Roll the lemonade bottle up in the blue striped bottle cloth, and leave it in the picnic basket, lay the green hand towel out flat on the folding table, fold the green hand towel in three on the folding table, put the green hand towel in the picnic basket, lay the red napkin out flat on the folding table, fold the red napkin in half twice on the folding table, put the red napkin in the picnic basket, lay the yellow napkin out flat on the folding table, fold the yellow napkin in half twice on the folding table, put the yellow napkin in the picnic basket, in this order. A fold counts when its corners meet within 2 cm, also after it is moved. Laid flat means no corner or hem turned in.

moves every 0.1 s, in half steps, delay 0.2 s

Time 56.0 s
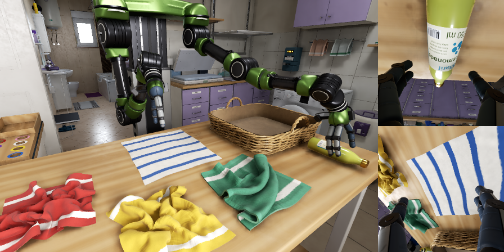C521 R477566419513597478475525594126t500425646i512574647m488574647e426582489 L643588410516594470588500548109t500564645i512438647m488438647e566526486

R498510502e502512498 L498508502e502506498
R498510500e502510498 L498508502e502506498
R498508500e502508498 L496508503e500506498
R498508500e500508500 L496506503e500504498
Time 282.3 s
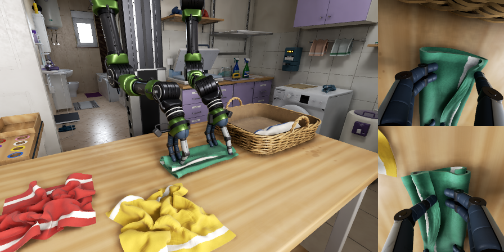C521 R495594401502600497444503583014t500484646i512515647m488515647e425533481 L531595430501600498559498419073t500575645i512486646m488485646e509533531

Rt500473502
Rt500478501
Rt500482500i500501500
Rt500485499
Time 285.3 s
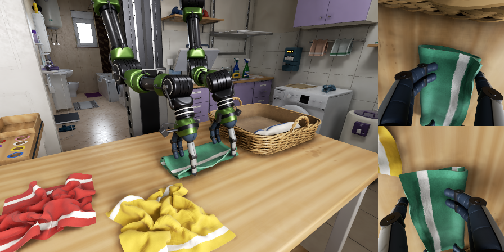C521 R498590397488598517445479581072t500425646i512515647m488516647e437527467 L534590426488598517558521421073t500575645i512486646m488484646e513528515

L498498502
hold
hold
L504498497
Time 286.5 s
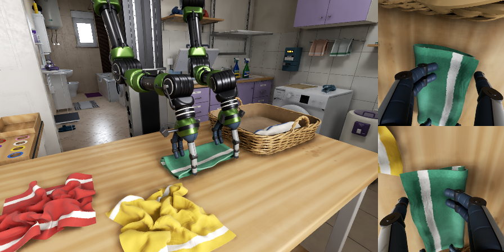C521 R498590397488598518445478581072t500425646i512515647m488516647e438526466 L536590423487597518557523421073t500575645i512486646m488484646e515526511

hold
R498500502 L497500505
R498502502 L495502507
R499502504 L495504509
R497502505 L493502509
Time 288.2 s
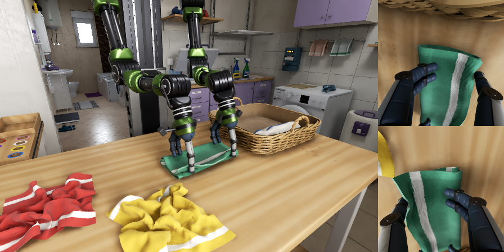C521 R496590400488598518445478581072t500425646i512515647m488516647e435528469 L534590426487597518557523421073t500575645i512486646m488484646e514527514

R505496495498500498500 L502496498498500498500
R510494488495500497500 L505492495495500495500
R512492488491500495500 L505490493491500493500
R507490493489500494500 L503490495488500492500
R502488500484500490500 L498490502484500488500
R497486505482500487500 L495488509481500485500
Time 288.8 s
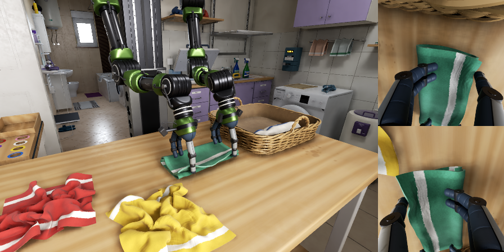C521 R497590398489598516445480581072t500425646i512515647m488516647e436528468 L535590425488598516558520421073t500575645i512486646m488484646e514527515

R495486509477500484500 L492488513479500483500
R492490513477500484500 L488488516477500484500
R489494518475500484500 L485494521477500484500
R486500523475500484500 L482498525477500484500
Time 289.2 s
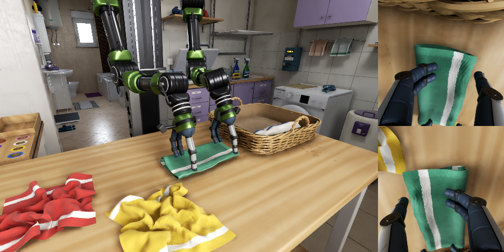C521 R497588398495600507444491582072t500425646i512515647m488516647e432530473 L535588425495600507559508420073t500575645i512486646m488484646e512530521

R482504527475500484500 L481502530477500484500
R481506532477500484500 L479504530477500484500
R484506525482500487500 L482506523480500487500
R489508518486500490500 L488508516486500490500
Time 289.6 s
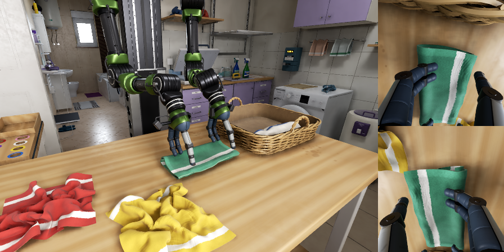C521 R496588400504600494444508583073t500425646i512515647m488516647e424534482 L532588428505600494559493420073t500575645i512486646m488484646e509533531

R493510509 L493510509
R497514505 L499512504495500497500
R498514502 L498514502
R500514502 L498514502
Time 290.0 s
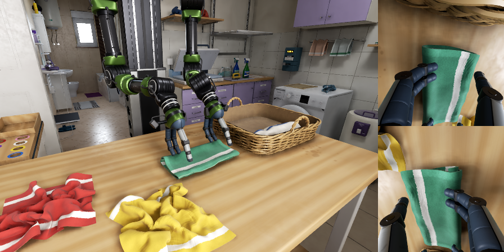C521 R494589403510598485445518581073t500425646i512515647m488516647e419535489 L530589431511598486558482421073t500575645i512486646m488484646e507535539

R498510502 L499510504
hold
hold
hold
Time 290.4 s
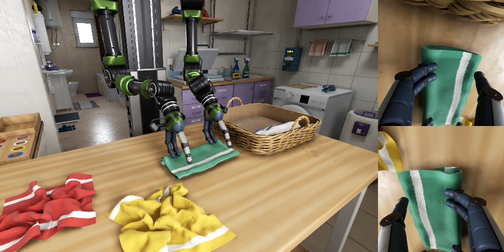C521 R494591403510598485445519581073t500425646i512515647m488516647e418535489 L530591431511598485558481421073t500575645i512486646m488484646e507535539

hold
R497498505 L498500502
R495498509 L497498507
R492498513 L493498509
R492498513 L494498511
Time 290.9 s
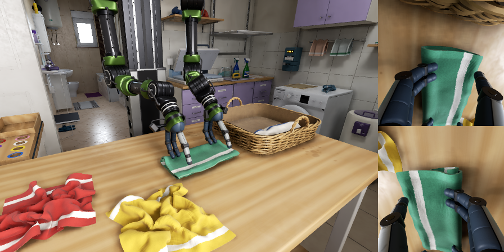C521 R494592403510598485445519581073t500425646i512515647m488516647e418535489 L530592431511598485558481421073t500575645i512486646m488484646e507535540

R490500514 L492500512
R490500514 L493500509
R492500513 L493500509
R492498513 L493498509
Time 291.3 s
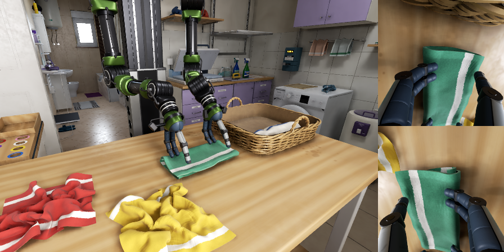C521 R492591405511598485445519581073t500425646i512515647m488516647e417535490 L529591432511598484558481421073t500575645i512486646m488484646e507535541

hold
hold
hold
hold
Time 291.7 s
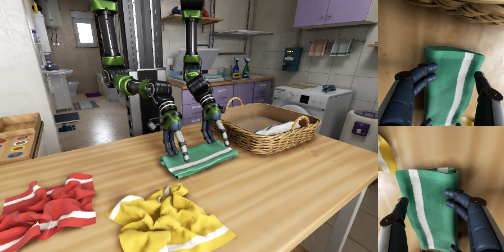C521 R491591407511598484445519581072t500425646i512515647m488516647e415535492 L528592433511598484558481421073t500575645i512486646m488484646e507535542

hold
R497500505
R495500507
R493498509 L499498504
R493498509
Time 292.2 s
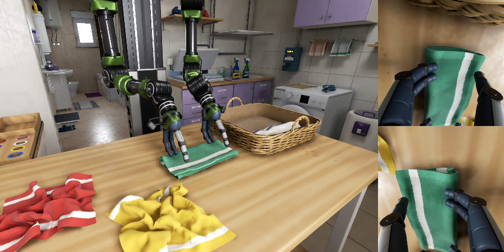C521 R491592407510598485445519581072t500425646i512515647m488516647e415535492 L528592433511598485558481421073t500575645i512486646m488484646e507535542

hold
L498500502
L498500502
hold
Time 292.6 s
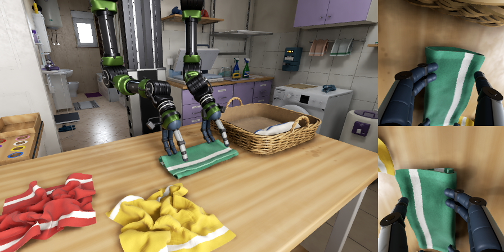C521 R490592408510598485445519581072t500425646i512515647m488516647e414536493 L528591434511598484558481421073t500575645i512486646m488484646e507535543

hold
R500490502t500508500i500528500m500527500 L498490502t500491500i500472501m500473500
R501482504t500511500 L498482502t500488500
R501476504t500510499 L498476502t500489500i500476500
R498474502t500509499 L500474502t500490499
R500474500502504502500t500510499 L500474500502498502500t500489500
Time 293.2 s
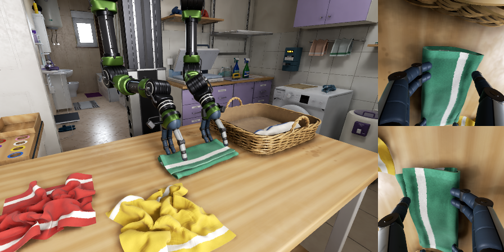C521 R490591408511598484445519581083t500432646i512532648m488533648e414536493 L528591434511598485558481421083t500568646i512468647m488467647e506535543

R499474496504506501500t500511500 L502474498505496503500t500489500
R500474490507510503500t500512500 L505474493507492505500t500488500m500499500
R501472482509512505500t500512500 L509472490509490507500t500489500
R500472474509514507500t500507500i500494499m500494499 L510472484509490507500t500494500i500506500m500506500
